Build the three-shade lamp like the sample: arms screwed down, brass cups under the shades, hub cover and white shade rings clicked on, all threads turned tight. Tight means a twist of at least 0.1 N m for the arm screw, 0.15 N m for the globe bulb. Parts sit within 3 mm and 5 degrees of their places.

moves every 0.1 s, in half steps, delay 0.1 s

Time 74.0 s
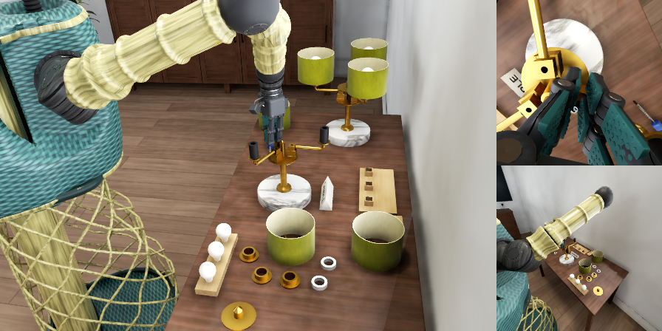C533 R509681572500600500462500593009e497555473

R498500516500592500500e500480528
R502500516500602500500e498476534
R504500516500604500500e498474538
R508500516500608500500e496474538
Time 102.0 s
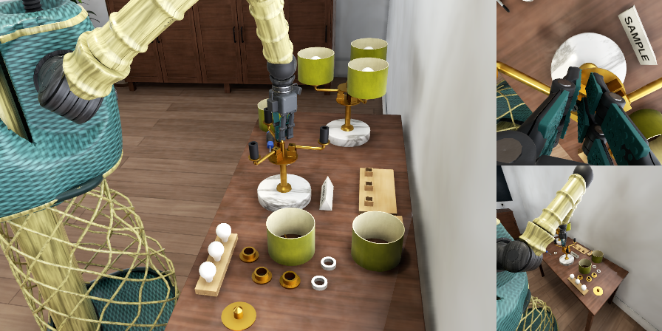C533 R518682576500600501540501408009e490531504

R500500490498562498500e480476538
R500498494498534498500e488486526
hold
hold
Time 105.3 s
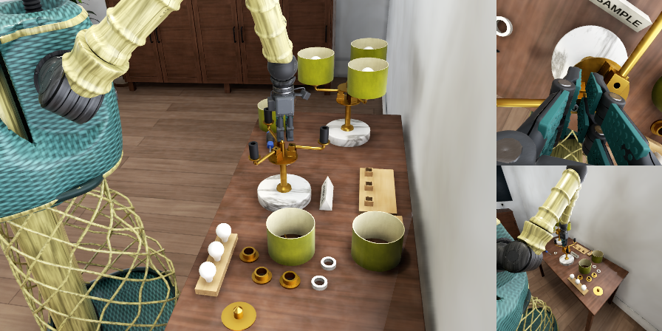C533 R518682574500600500501500400010e485526512

hold
R500500500
hold
hold
R500486500
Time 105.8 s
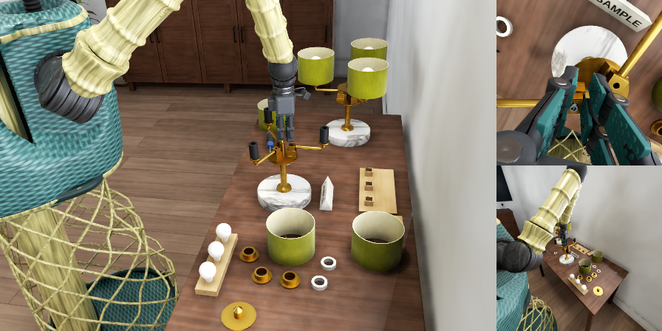C533 R518682574500600500501500400015e486526512

R504470498500498500500
R516450490500494500500
R530436480500490500505
R548436466500484500500e490498418
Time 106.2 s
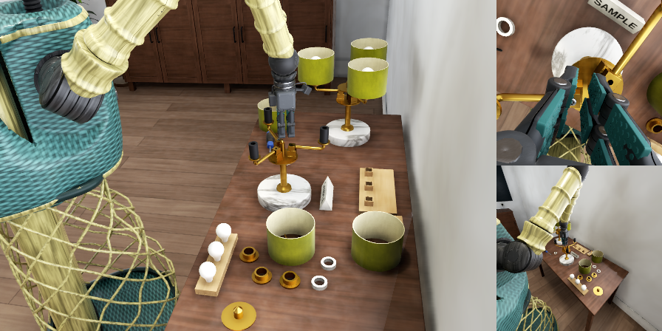C533 R520676573500600500503500400015e483524508

R564442456500480500500e498512410
R572452448500478500500e502520416
R576460448500476500500e504524426
R578472448498476500500e508532438
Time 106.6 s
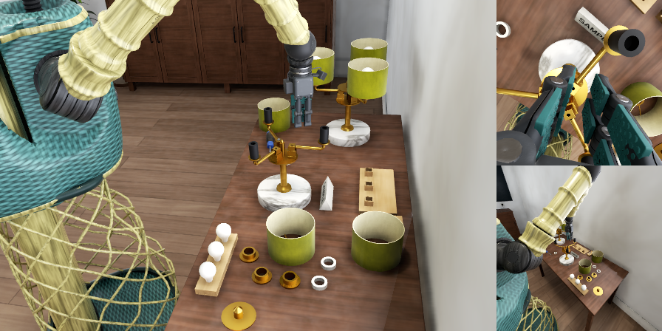C533 R532663564500600500517500401020e482525489

R580484446498476500500e514538448
R578506446500476500500e520544458
R574526450500476498500e524548468
R568550454498478498500e532556480
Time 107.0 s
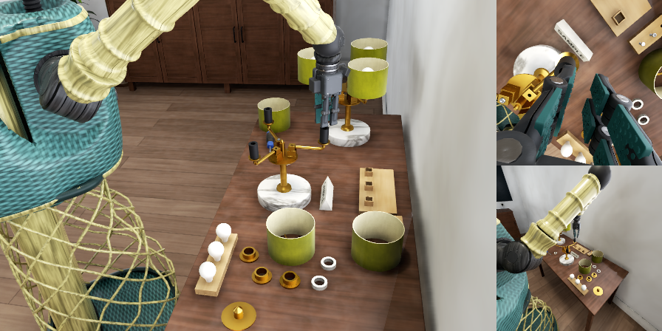C533 R549659552499600500535501406020e485533477

R562566456498480498500
R560576458500480498500
R560578458500480498500
R560580458500480498500
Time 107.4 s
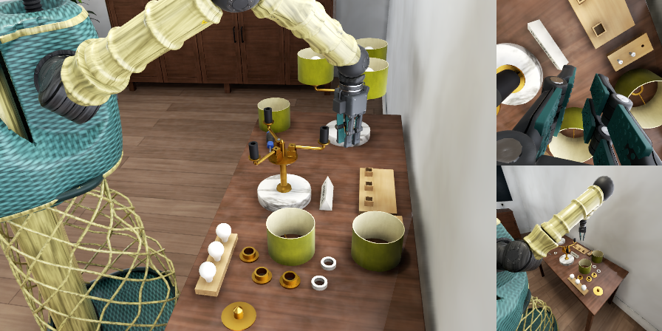C533 R563672542500600500549500413020e492546473

R560580460500482498500e534574494
R558580460500482498500
R558580460500482498500
R558578460500482498500
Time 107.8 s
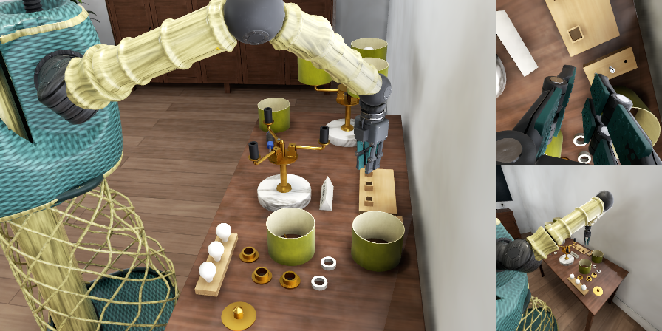C533 R577689532499600500561500421020e500562472

R554572464500482498500
R540554474500486498500
R526534484500492498500
R510514494500496498500
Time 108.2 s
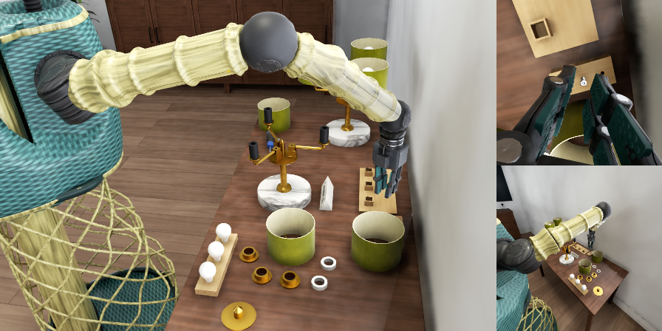C533 R588705524499600500571500429020e505576474

hold
R498498504
hold
hold
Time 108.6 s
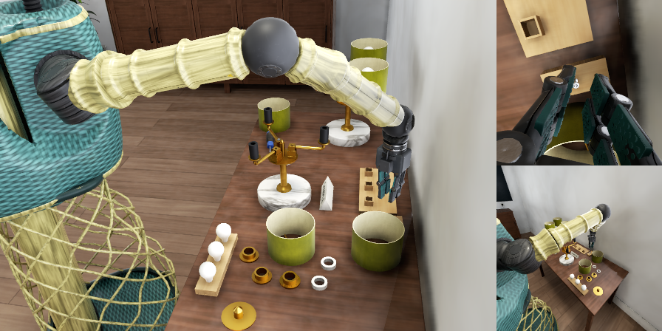C533 R590707523500600500572500431020e506578475

hold
hold
R498498502
hold
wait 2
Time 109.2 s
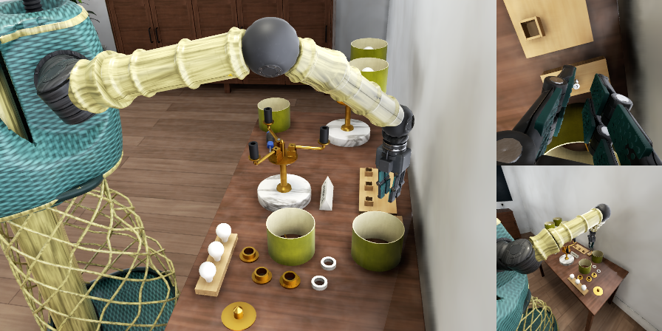C533 R590707523500600500572500431020e506578475

R500506502
R498518500e504516498
R498536500
R500548498
R500550500
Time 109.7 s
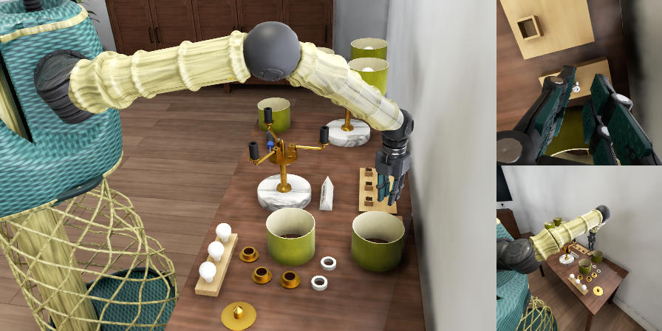C533 R589711523500600500572500431020e507581475

R498544500
R498530500
R498516500
R498506502
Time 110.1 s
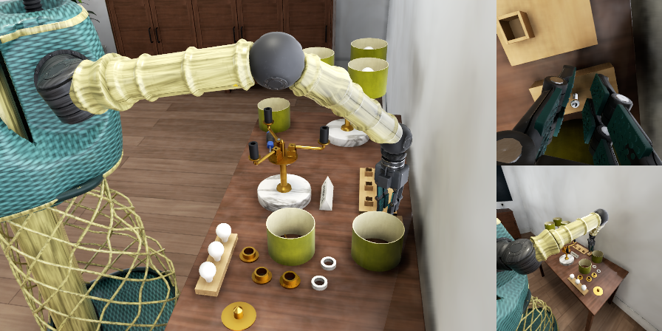C533 R590720523500600500572500431020e509586478

hold
hold
R500498500500500500480
hold
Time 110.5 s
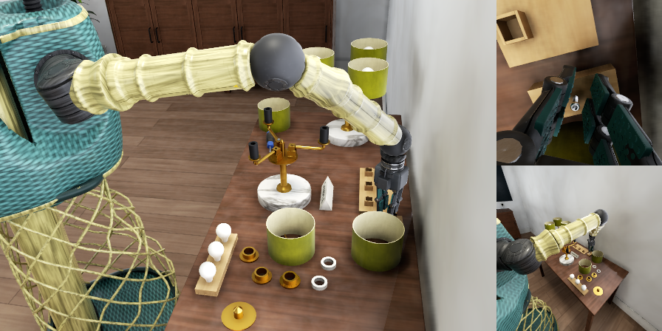C533 R590721523500600500572500431020e509587478

hold
hold
R498496500
R498490500
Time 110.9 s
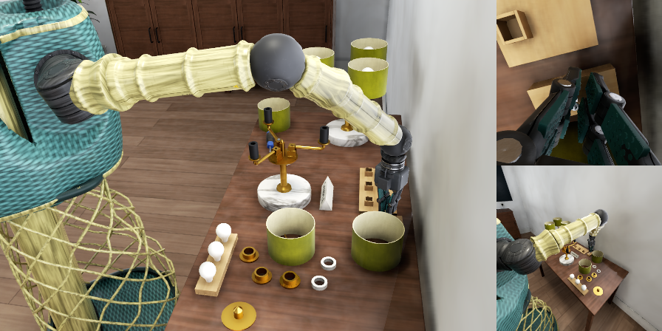C533 R590721523500600500572500431009e509587478

R500480502
R500466502e492484486
R498454502
R498448500
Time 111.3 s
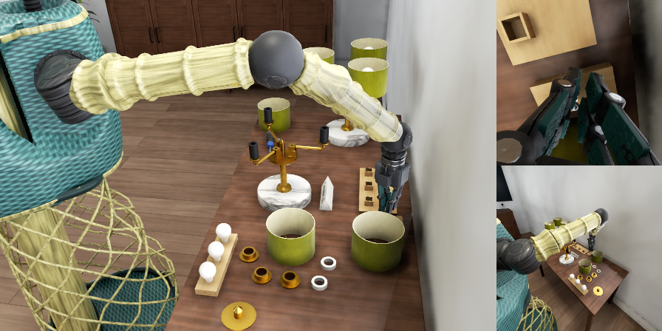C533 R590718523500600500572500431009e508585477

R498452500
R500464502
R500480502
R500490502
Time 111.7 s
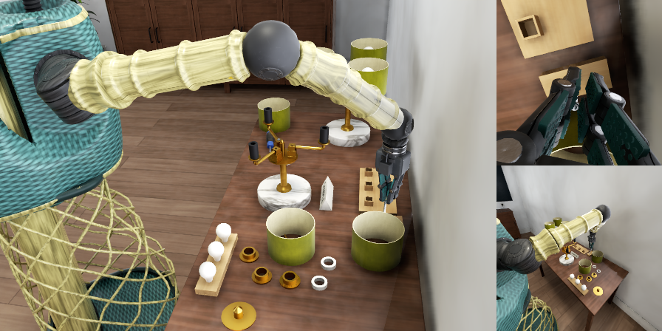C533 R589708523500600500572500431009e506579474

hold
hold
hold
R490490506500494500500
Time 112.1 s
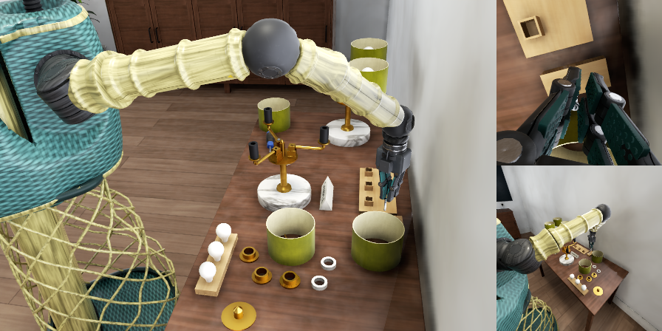C533 R590707523500600500572500431009e506578474

R476476512500488500500
R458456520500478500500
R444440528500470500500e474454468
R434430532500466500500
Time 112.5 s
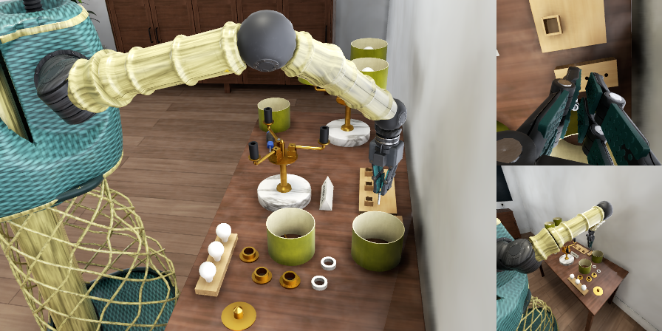C533 R583701526500600500580500440009e504573472

R432428532500462502500
R432428532500462502500
R430428534500462502500e470458470
R430426534500462502500e470462470
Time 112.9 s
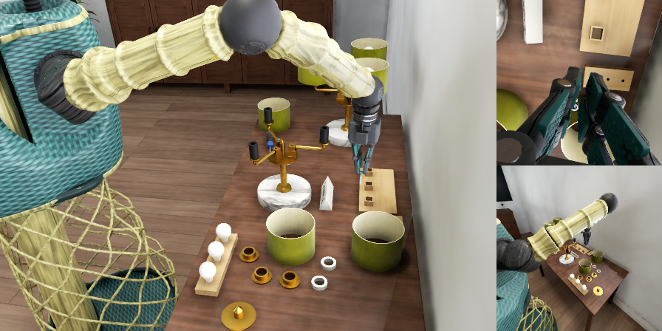C533 R569685533501600500593499464009e497562465

R430426534500462502500e470464474
R430428536498462502500e470464478
R430432536498460502500
R428438536500460504500
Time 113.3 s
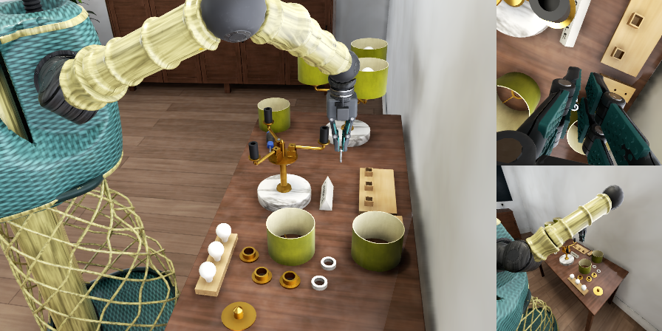C533 R554670540501600500600499492009e490554459

R422450538500458504500
R416468540500454502500e486484492
R412486544500450500500e492490496
R408498546500448502500e498494504
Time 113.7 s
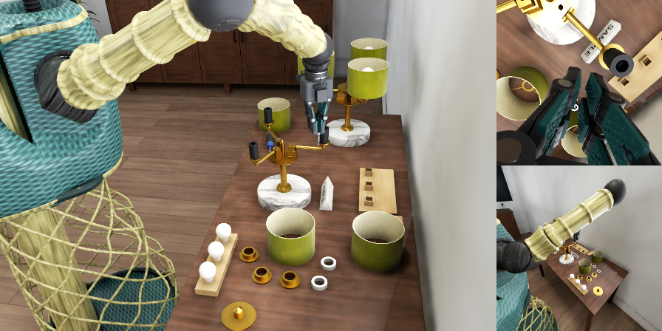C533 R537661549500600500597500525009e485548456

R408500546500448502500e502494510
R408504544500448502500e504494514
R410506544500450502500e508494520
R424516536500458502500
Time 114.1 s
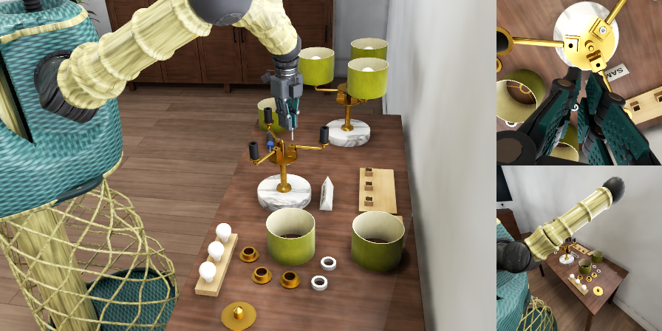C533 R517662558500600499580500560009e485546458

R444522528500468502500
R466524516500482502500
R484518508
R494510504502498500500
